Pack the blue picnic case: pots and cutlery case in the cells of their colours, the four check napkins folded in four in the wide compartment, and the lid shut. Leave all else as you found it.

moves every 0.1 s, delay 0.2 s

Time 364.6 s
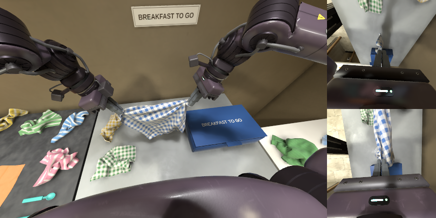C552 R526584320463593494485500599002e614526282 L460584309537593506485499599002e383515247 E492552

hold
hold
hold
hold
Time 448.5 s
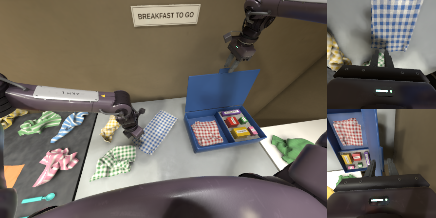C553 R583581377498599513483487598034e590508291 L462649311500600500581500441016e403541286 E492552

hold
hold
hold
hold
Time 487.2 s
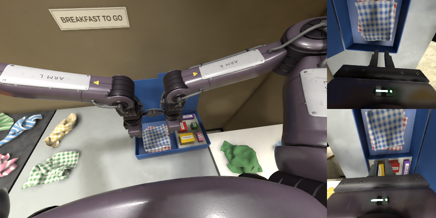C553 R509627314500600500483500599018e576528310 L471627307501600500516500401017e407527285 E492552

R501484506 L497484505
R501485506 L498485505
R500491503 L499491502
hold
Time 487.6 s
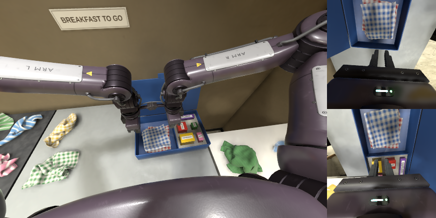C553 R509620317500600500483500599018e577525308 L469620310501600500516500401017e406523282 E492552

hold
hold
B500505501
B501513503
B502522505
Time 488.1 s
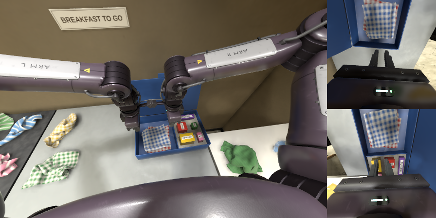C553 R509618317500600500483500599018e578524307 L469618310500600500516500401017e406522282 E492552

B502531507
B503540509
B503547510
B503551511
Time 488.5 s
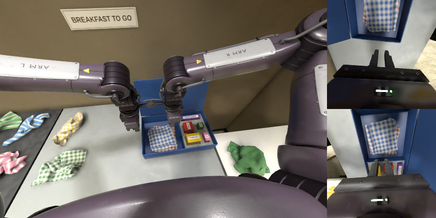C553 R508619317500600500483500599018e578524307 L468619310500600500516500401017e407522282 E492552

B504555513
B504559514
R500499499 B504561514
B504562513
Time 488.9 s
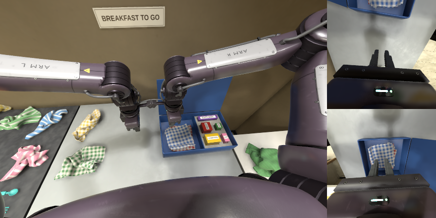C553 R509618317500600500483500599018e581524307 L469618310500600500516500401017e409522283 E492552

B504561513
B503558513
L501499499 B503554513
B503550512
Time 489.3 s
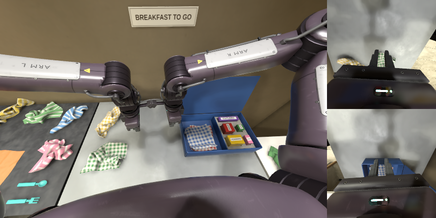C553 R509618317500600500483500599018e582524307 L469619310501600500516500401017e410522282 E492552

B503544510
B503537508
B502529506
B502520505
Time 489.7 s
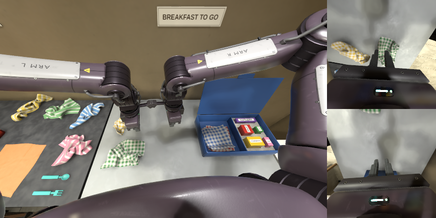C552 R509618317501600500483500599018e581524307 L470619311501600500516500401017e409522282 E492552

B501511503
hold
hold
hold
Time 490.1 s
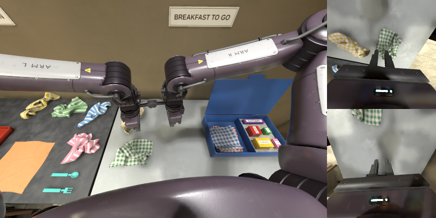C553 R510618317501600500483500599018e579524307 L470619311501600500516500401017e408522282 E492552

hold
hold
hold
E514504
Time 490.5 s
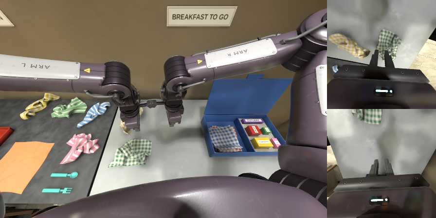C553 R509618317500600500483500599018e577524307 L469618311500600500516500401017e405522282 E492552

E541509
E571516
E591519
E590519
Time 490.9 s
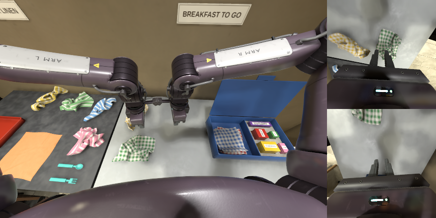C554 R518618316500600500493500600018e585523300 L477618314501600500507500400017e412522291 E498553

E568515
hold
hold
hold
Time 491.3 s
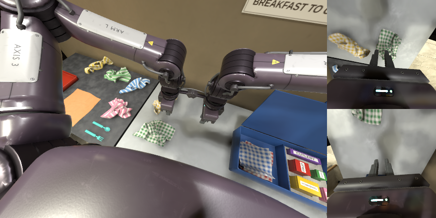C558 R547616306500600500528500596018e604522267 L508616317501600500471500404017e439520319 E518558

hold
hold
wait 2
R484507495500502500520 L484507497500501500521
R468516492500503500500 L468516495500503500500
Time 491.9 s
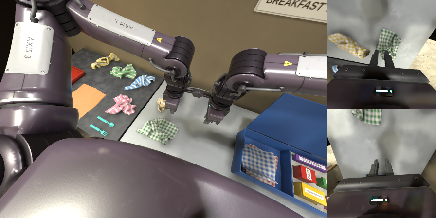C559 R549616304500600500531500595018e605522264 L511616317500600500468500405017e442520322 E520558

R462519491500503500500 L462519494500504500500
R461518491500503500500 L462518494500504500500
R463517490500504500500 L464517494500503500500
R465518490500504500500e472511522 L465517494500503500500e470509493
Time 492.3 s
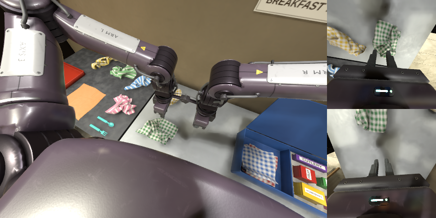C559 R536623301500600500535500594020e599525271 L498623315500600500464500407034e432523321 E520558

R466518491501503500500e471511520 L465518494500503500500
R465518490501503500500e470514519 L465518494501503500500e467518490
R464518490500504501500e470516517 L465518494501504501500e466524489
R464518491500504501500 L464518494500504501500e465523484
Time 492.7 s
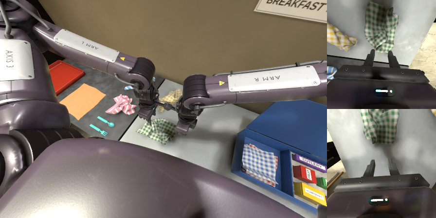C559 R520631297501600500540499591038e587530281 L482631313501600500460500409038e418528318 E520558

R466518491500503500500 L465518494500503500500e462524478
R468516491500503500500 L468516494500503500500e465523476
R481509493 L480509495
R495503497 L494502498
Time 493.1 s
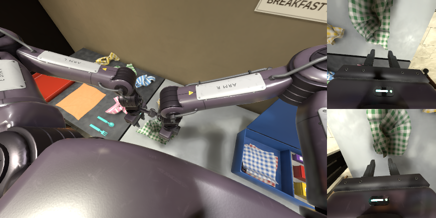C559 R505640293501600500545500589038e572537288 L467640311501600500455500411038e401539310 E520558

hold
hold
R501499499 L501499499
hold
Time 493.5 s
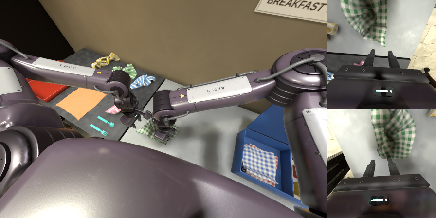C559 R501642293500600500546500589038e567540289 L463641310500600500454500411038e396542306 E520558

hold
R501499499 L501499499
R502499499
L502499499
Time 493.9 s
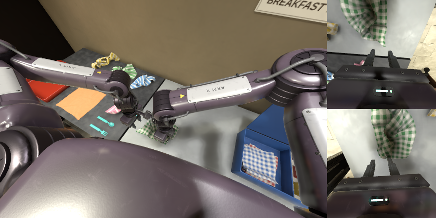C559 R501641293500600500546500589038e568540289 L463641310500600500454500411038e397542306 E520558

hold
hold
L499508498
L499517498e502513503
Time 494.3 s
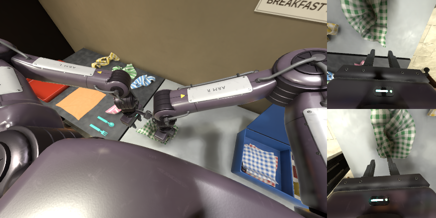C559 R502641293500600500546500589038e568540289 L463641310500600500454500411038e397542306 E520558

L499520498e500519502
L498520499501500500500e499516501
L498520499e501510502
L499520498e503510502
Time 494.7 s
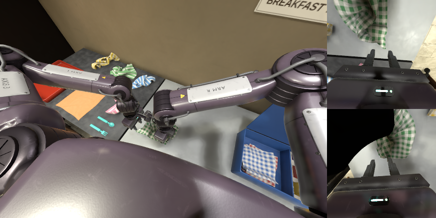C559 R502642293500600500546500589038e568540289 L463649310500600500454500411038e397547307 E520558

L499520498e503511502
L499520499e502512501
L500521499e503514501
L500521498e505509504
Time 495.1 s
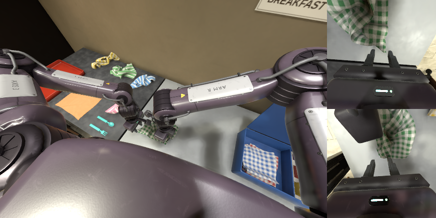C559 R502640293500600500546500589038e568539289 L462657310500600500453500412038e398551308 E520558

L500513499e505505503
hold
hold
hold
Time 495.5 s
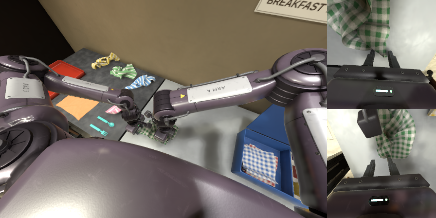C559 R502642293500600500546500589038e568540289 L462666310500600500454500411038e399556309 E520558

hold
hold
L502499499
hold
hold
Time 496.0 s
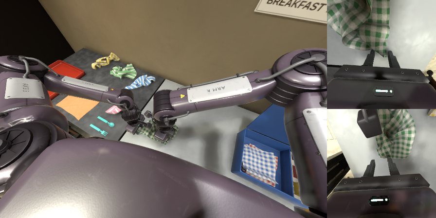C559 R502641293500600500546500589038e568540289 L462666310500600500454500411038e399556308 E520558

hold
L500500498
L500501498
L501502499
L501502499
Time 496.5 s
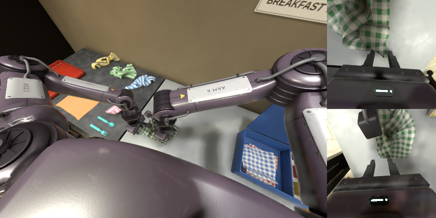C559 R502641293500600500546500589038e568540289 L462666310500600500454500411038e399556309 E520558

L501502499
L500502499
hold
hold
L500502499500500500497
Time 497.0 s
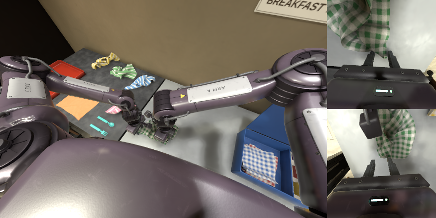C559 R502641293500600500546500589038e568540289 L462667310500600500454500411038e400557309 E520558

hold
hold
L500501499501500500497
hold
L501501500500500500497
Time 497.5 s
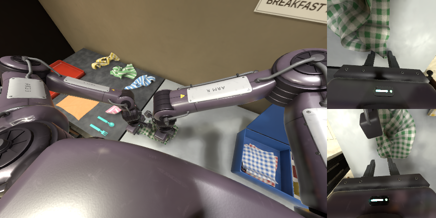C559 R502642293500600500546500589038e567540289 L462667310500600500453500411034e400557309 E520558

hold
L501502500501500500497
R501499499
L500501500500500500497
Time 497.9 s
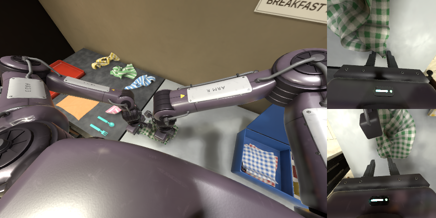C559 R502641293500600500546500589038e568540289 L462667310500600500453500412028e400557309 E520558

hold
L500501500501500500497
hold
L500502500500500500497
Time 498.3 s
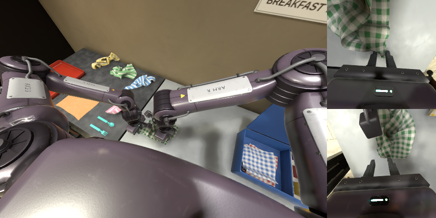C559 R502641293500600500546500589038e568540289 L462667310500600500453500412022e400557309 E520558

hold
L501502500501500500497
hold
L501502500500500500497
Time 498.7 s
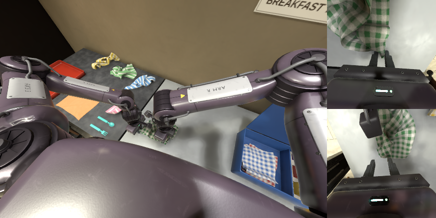C559 R502641293500600500546500589038e568540289 L462667310500600500453500412016e400557309 E520558

hold
L501501500501500500497
hold
L500502499500500500497
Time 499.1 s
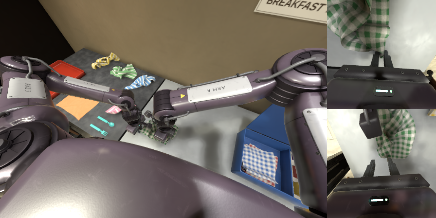C559 R502641293500600500546500589038e568540289 L462667310500600500453500412012e400557309 E520558

hold
L501501500
hold
hold
hold
L501502500
hold
hold
L500502500501499500495
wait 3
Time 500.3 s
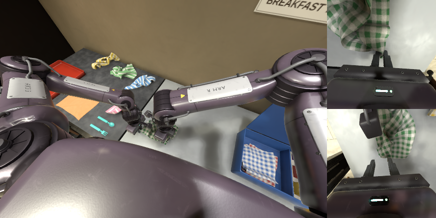C559 R502641293500600500546500589038e568540289 L462667310500600500453500412011e400557309 E520558

hold
L501502500501500500495
L501502500500500500495
hold
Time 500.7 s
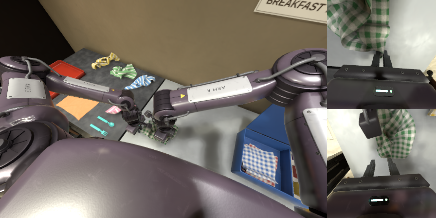C559 R502641293500600500546500589038e568540289 L462667310500600500453500411009e400557309 E520558

hold
L501502500501500500500
R503499499501500500513 L501499500
R512494497501500502500 L504488501
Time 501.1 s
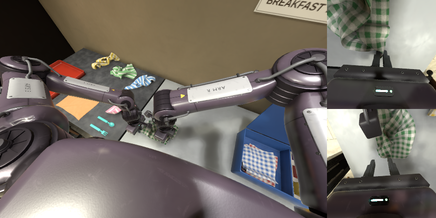C559 R502641293500600500546500589038e568540289 L462667310500600500453500412008e400557309 E520558

R522489495502500503500 L506475500
R528487495502500504500 L507469499
R528486495502500504500 L508468499
R526487495502500503500 L508468499
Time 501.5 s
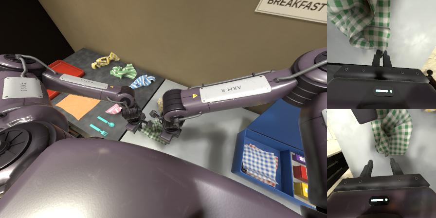C559 R508638292497600502546500589051e575538287 L464660310500600501453501412008e399555308 E520558

R524488496502500503500 L507469500
R520489499502500505500 L508469500
R517489500503500506500 L511469500
R516490500504500507500e529497477 L513469500e511482507
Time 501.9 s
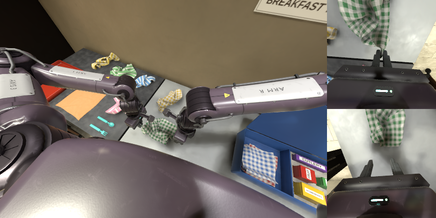C559 R519633291491599505546500589051e591535280 L467646311500600501453501412008e399551309 E520558

R515490501504500507500e529497475 L513468500e512474507
R515490501503500507500 L512468500e513472506
R515490501503500506500 L512469500e512470504
R514489501504500506500 L513469500e513468502
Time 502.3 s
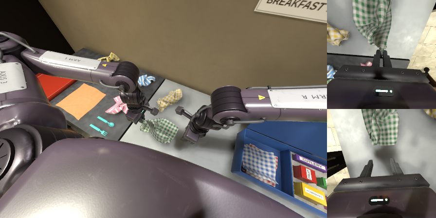C559 R526628292481598510546500589051e605533270 L472631311500600501453501412008e402542311 E520558

R514489501504500507500 L513469501e512467499
R513490501504500507500 L512469500e510473498
R512491502504500507500 L513468500e510476497
R509491503504500507500 L513469501e511475496
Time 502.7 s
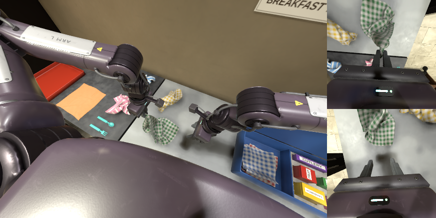C559 R532623293471594516547500589051e616534256 L477617312500600501453501412008e407528311 E520558

R505491503504500508500 L513469502e511472493
R503492503504500509500 L513469502e511472491
R502492502505500509500 L513469502e510477492
R502492502505500509500 L513468502e511477490
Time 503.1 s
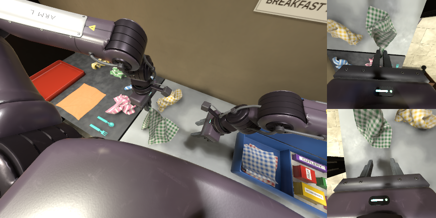C559 R536620295460589521546500589051e624537243 L483604313500600501453501412008e411517309 E520558

R502492503505500508500 L512468502e511477489
R502492503505500508500 L512469502e511478489
R501492503505500509500 L513469502e512477487
R501492503504500509500 L512468502e512480487
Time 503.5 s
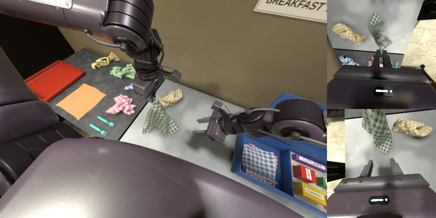C559 R536616297448581528546499589051e628541232 L489589315500600501453501411008e415506304 E520558

R501492502504500508500 L510468502e511484489
R500493501504501507500 L508467502e510486490
R499494501504500506500 L506465502e509486489
R498495501503500506500 L504464502e510481481
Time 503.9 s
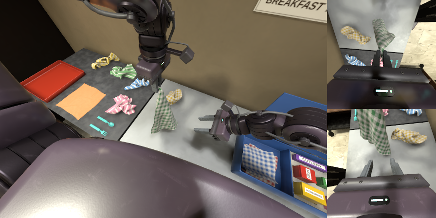C559 R537613298438572532546500589051e629545222 L494575316500600501453500412008e420497298 E520558

R498496500503500506500 L504464501e511480477
R498496499503500505500 L504464501e513483480
R498495499503500505500 L503464501e515482478
R498495500503500505500 L503464502e518481473
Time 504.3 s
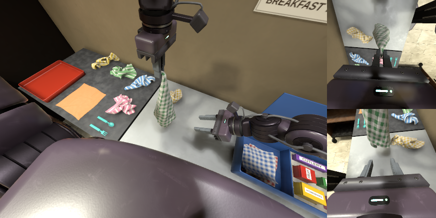C559 R537611298432564536547500588051e630547217 L497559317500600501453501412008e424489290 E520558

R499496500503500505500 L503466501e519484475
R499497500502500503500 L502479500e513491486
R499498500
hold
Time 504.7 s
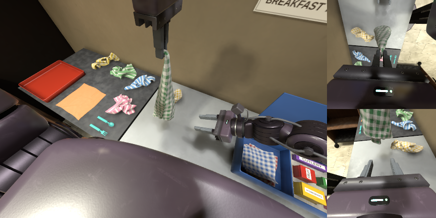C559 R536609299427557538547500589051e630549213 L498544318500600501453501412008e431482280 E520558

hold
hold
hold
L498500498
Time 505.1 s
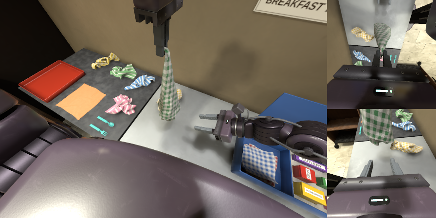C559 R536609299427557539547500588051e630549213 L499544318500600501453500411008e432481278 E520558

R498500499 L496500499
hold
R498500499
hold
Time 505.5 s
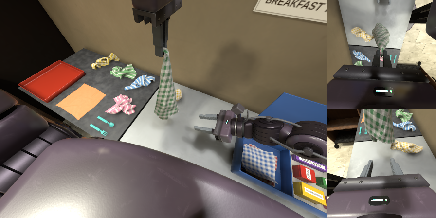C559 R536609299427557539547500588051e630549213 L498544318500600501453500412008e431481278 E520558

L499500498
hold
E499496
E491479
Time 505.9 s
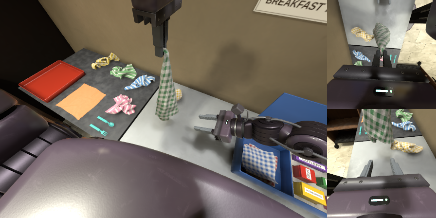C559 R536609299427557539547500588051e630549213 L498544318500600501453500411008e431481278 E520558

E480454
E471435
E471435
E480455
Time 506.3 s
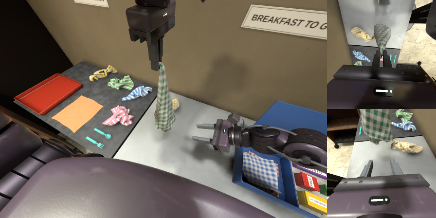C552 R533612299426557535542500591051e631551218 L493546316500600501458500409008e429483273 E517551

hold
hold
hold
hold
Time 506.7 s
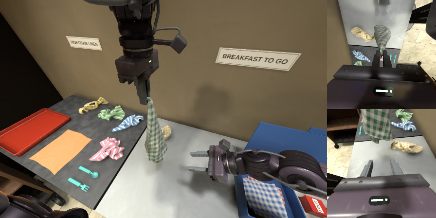C541 R527616299423557528534500594051e631555227 L486551313500600501466500406008e425488265 E512540

hold
hold
hold
hold
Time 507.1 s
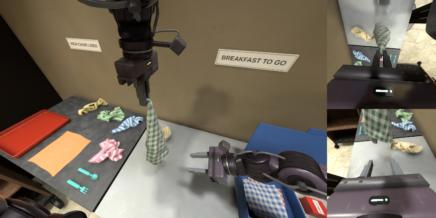C541 R526616299423557528534500594051e631556227 L486551313500600501466500406008e425488265 E512540

hold
hold
hold
hold
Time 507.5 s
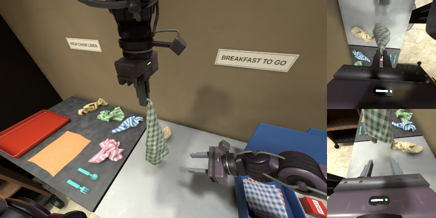C541 R526616299423557528534500594051e631556227 L486551313500600501466500406008e425488265 E512540

hold
hold
hold
hold
